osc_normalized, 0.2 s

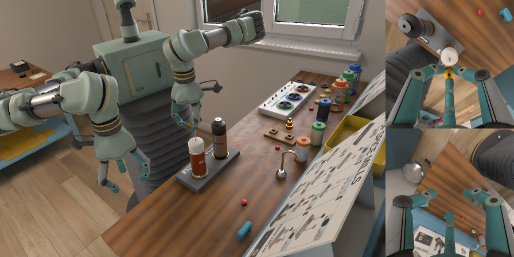R 515 -260 235, 0 0 -100, -43 90 0, 60, tips 0 -38 146, 33 19 146, -33 19 146. L 428 -9 241, 0 0 -100, 100 -7 0, 19, tips 0 16 146, 16 -9 146, -16 -10 146. Base. Camera 1023 -326 680, -73 39 -56, 54 84 -11

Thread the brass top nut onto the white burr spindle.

[0.000, 0.002, 0.000, 0.000, 0.000, 0.000, 0.15, 0.000, 0.000, 0.000, 0.000, 0.000, 0.000, 0.000, 0.000, 0.000, 0.002, 0.001, -0.010, 0.000, 0.000, 0.000, 0.94, 0.000, 0.000, 0.000, 0.000, 0.000, 0.000, 0.000, 0.000, 0.000, 0.000, 0.000, 0.000]
